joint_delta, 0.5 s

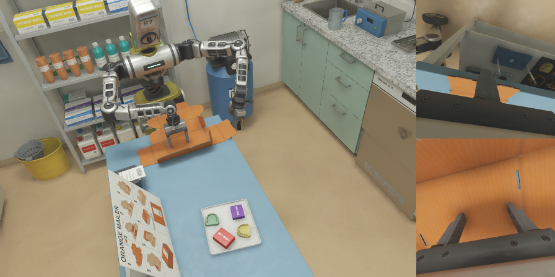R joints 80 18 -93 94 70 -83 -99, 456 -25 16, 18 -1 -98, -5 -100 0, 80. L joints 96 56 -115 88 -72 65 113, 474 287 18, -1 -23 -97, 100 -5 0, 0. Torso joints 398. Base. Camera 1748 -256 1165, -72 22 -66, 38 92 -11

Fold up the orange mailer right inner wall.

R489497493490495509502501 L481514546488603499442500 B500500500
